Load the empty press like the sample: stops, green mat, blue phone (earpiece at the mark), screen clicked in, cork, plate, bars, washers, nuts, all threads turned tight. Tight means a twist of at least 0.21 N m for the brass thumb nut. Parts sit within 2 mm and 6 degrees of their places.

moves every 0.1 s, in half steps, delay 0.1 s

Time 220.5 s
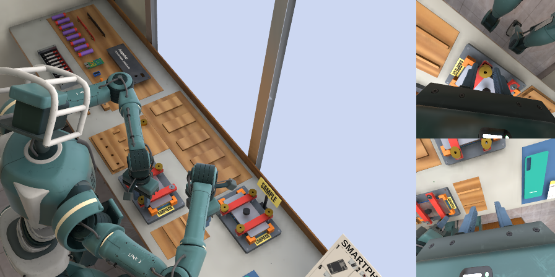C550 R515847461500600500555500416040e501806389 L468878496500600500412500547034e448820569

L500500500500392500500
L500500500500392500500
L500500500499394502500
L500500500499394502500
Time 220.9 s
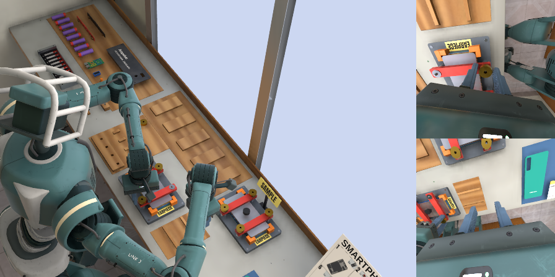C550 R515847461500600500555500416040e501806389 L468878496500600500406500467034e448820569

L502500501500392500500e500498500
L500500500500392500500
L500500500500400500486
L500500500500436500500
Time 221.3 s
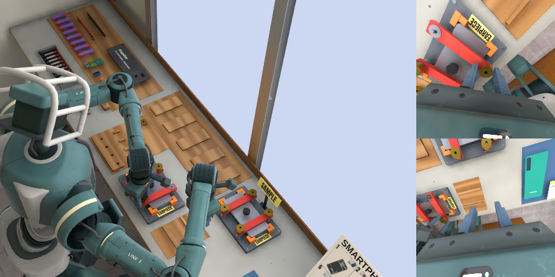C550 R515847461500600500555500416040e501806389 L468878496500600500459500409034e448820569

L501500498500474500500
hold
hold
L500500500500500500493
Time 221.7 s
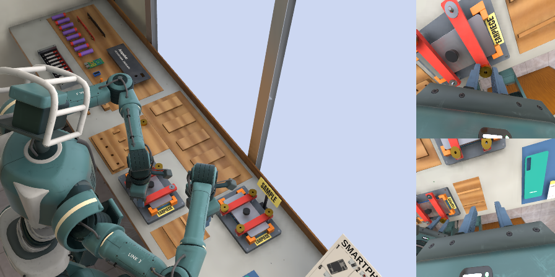C550 R515847461500600500555500416040e501806389 L468878496500600500488500401025e448821569

L500500500500500500504
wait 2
L500500500500548500500
L500500500500596500500e501490498
L500500500500610500500
L500500500500612500500
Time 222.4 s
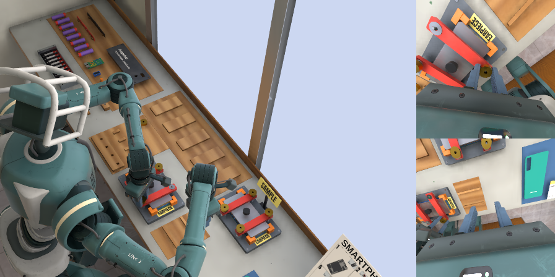C550 R515847461500600500555500416040e501806389 L468878496500600500445500416025e448820569

L500500500500612500500
L500500500500610500500
L500500500500612500500
L500500500500612500500e501494498
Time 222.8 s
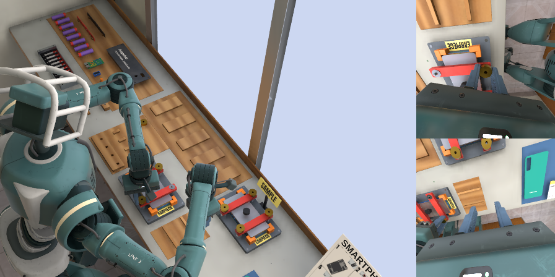C550 R515847461500600500555500416040e501806389 L468878496499600500401499486025e448820569

L500500500500612500500
L500500500500612500500
L500500500500612500500
L499500502500608500500
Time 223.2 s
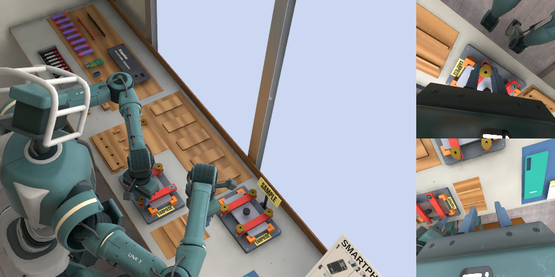C550 R515847461500600500555500416040e501806389 L468878496499600500425499566025e448820568

L499500502500582500500e501494503
L499500502500554500500
L499500502498544499500
L499500502498540499500
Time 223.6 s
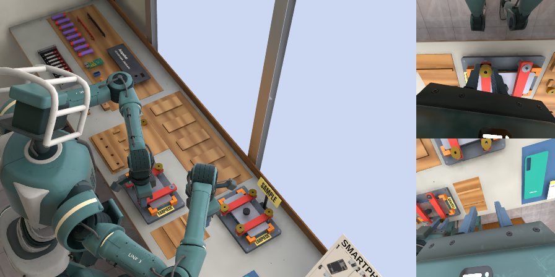C550 R515847461500600500555500416040e501806389 L468878496499600500472500596025e448819568

L499500502500540500500
L499500502500540500500
L499500502500540500500
L499500502500540500500
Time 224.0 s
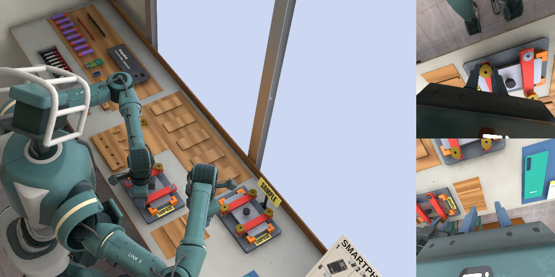C550 R515847461500600500555500416040e501806389 L468878496499600500502500600025e448819568

L499500502500540500500
L499500502500542500500
L499500502500542500500
L499500502500540500500
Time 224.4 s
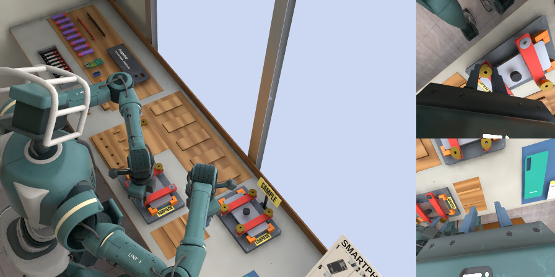C550 R515847461500600500555500416040e501806389 L468878496499600500533500595025e448819568

L499500502500530500500
L500500500500490500500
hold
hold
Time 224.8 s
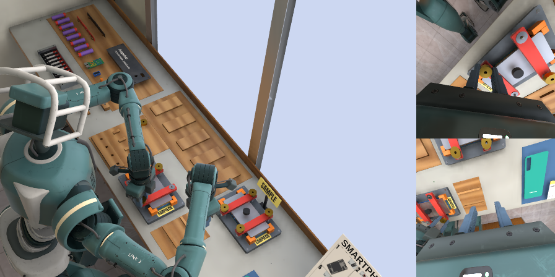C550 R515847461500600500555500416040e501806389 L468878496499600500540500592025e448820569

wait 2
L500500500500504500500
L500500500500510500500
L500500500500510500500
hold
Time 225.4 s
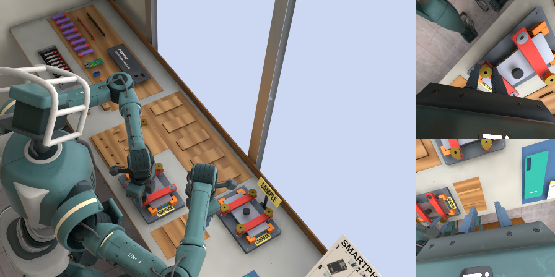C550 R515847461500600500555500416040e501806389 L468878496499600500542500591025e448820568

hold
L500500500500504500510
L500500500500504500509
hold
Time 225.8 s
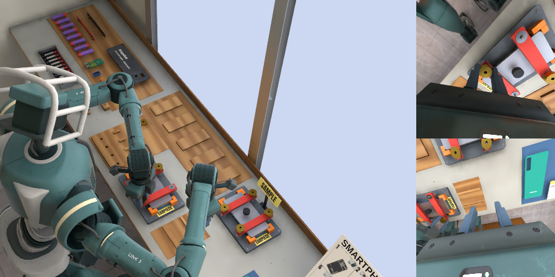C550 R515847461500600500555500416040e501806389 L468878496499600500544500590027e448820568

hold
L500492500500500500500
L500478500500496500500
L499474521500482500500
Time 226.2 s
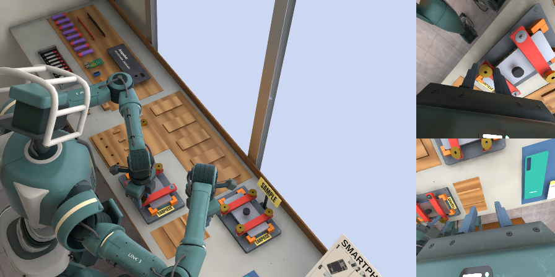C550 R515847461500600500555500416040e501806389 L468878496499600500544500590035e448819568

L495482559500458500500
L493490591500436500500
L492496607500424500500
L492500612500418500500e427496586
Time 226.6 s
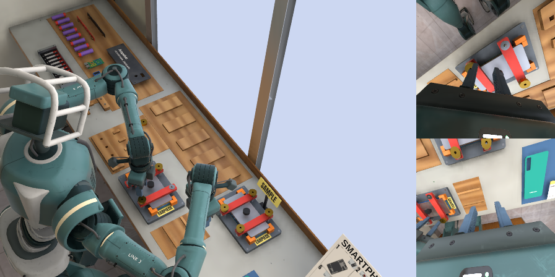C550 R515847461500600500555500416040e501806389 L467874508500600500516500599034e442818578

L492502614500416500500e420490579
L491502613500416500500e416494570
L492498612502416501500
L493496613502418501503
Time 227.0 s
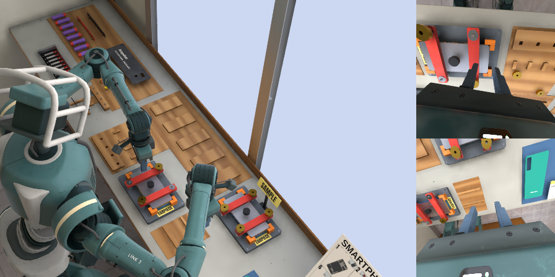C550 R515848461500600500555500416040e501807389 L465874533500600499454501589034e424817596

L493500613500418500500
L491502613500416500500
L491500613502416501500
L492500612502418501500e431494522
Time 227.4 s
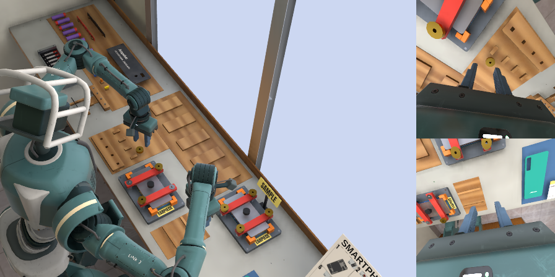C550 R515847461500600500555500416040e501807389 L464874558500600499410500543037e405818606

L492500612502418501500
L493510605502422501500
L494528589500428500500
L496536562500444500500
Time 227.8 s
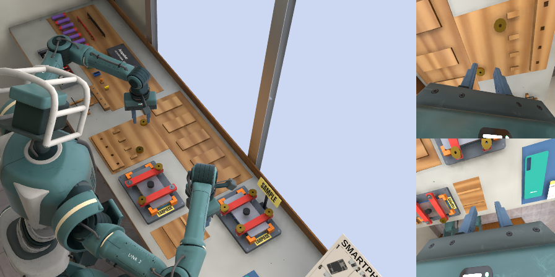C550 R515847461500600500555500416040e501806389 L462874582499600500402499481037e392818610

L499534528500470500500
L500526507502488501500
L500512500
L501502498501500498500
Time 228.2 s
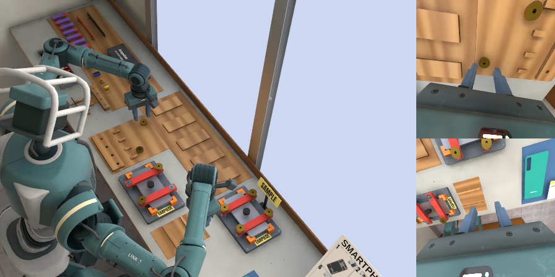C550 R515847461500600500555500416040e501806389 L461882591499600500411499454037e389821610

hold
hold
hold
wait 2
L504512498
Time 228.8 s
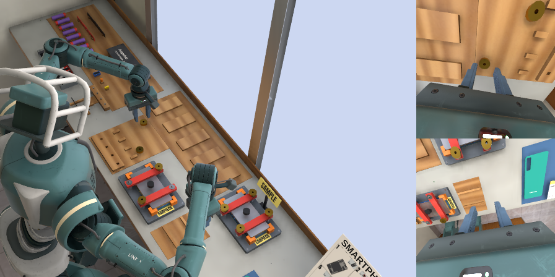C550 R515847461500600500555500416040e501806389 L461882591500600500411500454037e389821610

L507524497499502502500
L506532499
L503530499
L500520500e503500499
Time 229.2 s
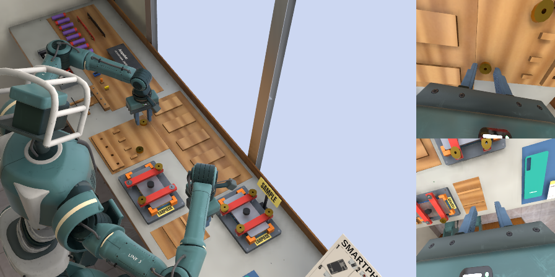C550 R515847461500600500555500416040e501806389 L462887590499600500411499455037e391823610

hold
hold
hold
L500500500500500500487
hold
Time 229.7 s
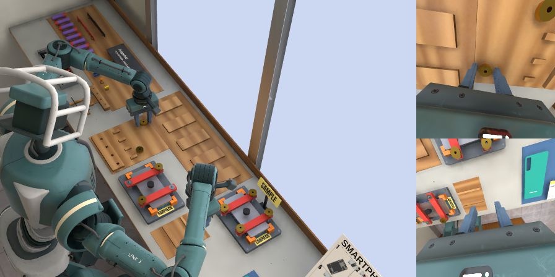C550 R515847461500600500555500416040e501806389 L462889590499600500411499455037e391823610

hold
hold
L500500500500500500496
hold
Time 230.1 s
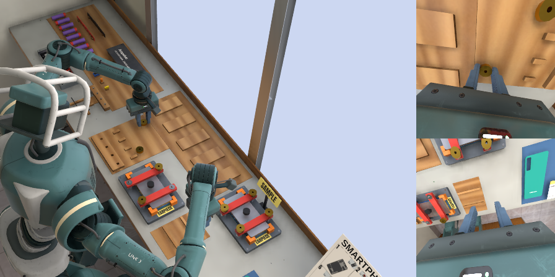C550 R515847461500600500555500416040e501806389 L462889591499600500411499455026e391823610

hold
L500486500500498500500
L499468497500490500500
L498446492500464500500
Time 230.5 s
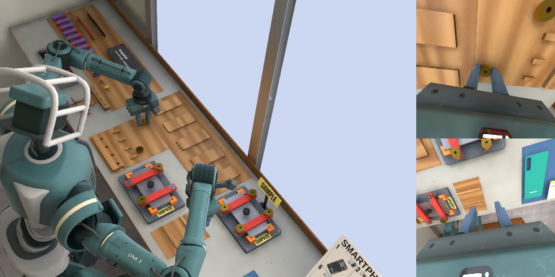C550 R515847461500600500555500416040e501806389 L462888591499600500411499455025e391822610

L499430480500440500500
L496438455500426500500
L495458427500420500500e519478496
L493482412500416500500
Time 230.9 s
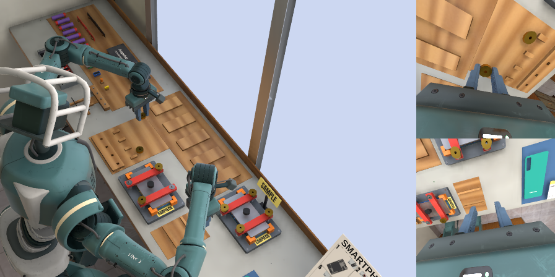C550 R515847461500600500555500416040e501806389 L462875585499600500436499423025e391818610

L492496406500416500500
L492500406500416500500
L492500406500414500500
L492500406498414499500
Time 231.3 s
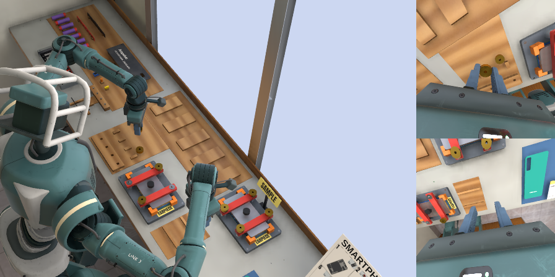C550 R515847461500600500555500416040e501806389 L460872565500600501493501400025e399816608

L493500405498416499500e560492477
L493500405497416501500e567492470
L490500405499416502500e567490467
L490502405500416500500e572496459
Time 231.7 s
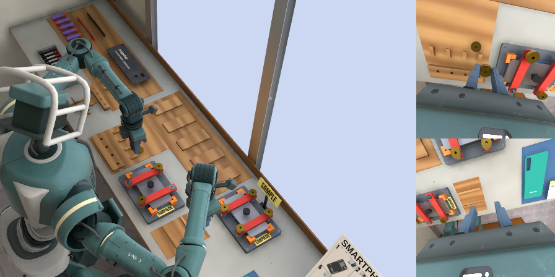C550 R515847461500600500555500416040e501805389 L458872544500600500555500416025e413815603

L492500406500416500500e572494452
L493500412498420499500e566496450
L493502419499430502500e561498447
L497506443500456500500
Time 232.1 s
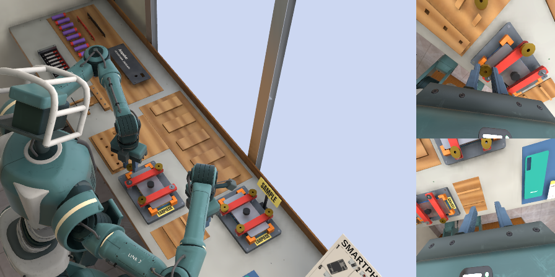C550 R515848461500600500555500416040e501806389 L456873523499600501593501464025e429814593

L495514471498480499500
L498508489
L499502497
hold
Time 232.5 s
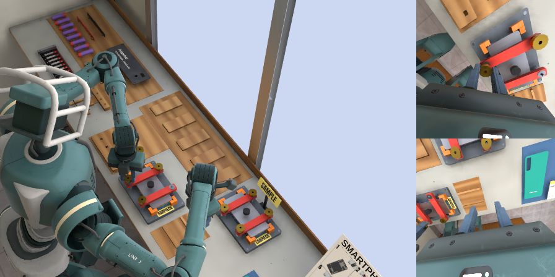C550 R515847461500600500555500416040e501806389 L456874515499600500599501484025e435814587

hold
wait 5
L502500501
L503502502
hold
